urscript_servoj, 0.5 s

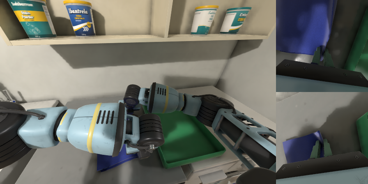R joints 106 26 -81 88 57 -76 69, 641 -103 872, 44 7 -89, -9 -99 -13, 12. L joints 124 -6 -102 98 -101 86 -80, 411 -92 870, 27 9 -96, -8 -99 -12, 13. Torso joints 382. Base. Head -18 33. Camera 206 -28 1305, 79 -26 -55, -32 -95 0
servoj([1.8505, 0.4545, -1.4172, 1.5322, 1.0007, -1.3275, 1.2111]) # right
rq_move(226) # right
servoj([2.1634, -0.1050, -1.7773, 1.7140, -1.7549, 1.5027, -1.3978]) # left
rq_move(226) # left
set_torso([0.382])
set_base([0.000, 0.000, 0.0000])
set_head([-0.3208, 0.5817])

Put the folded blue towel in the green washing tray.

servoj([1.8798, 0.4318, -1.4000, 1.5248, 1.0250, -1.3720, 1.2074]) # right
rq_move(239) # right
servoj([2.1989, -0.0744, -1.7429, 1.7474, -1.7196, 1.5298, -1.4015]) # left
rq_move(243) # left
set_base([0.000, 0.000, -0.0001])
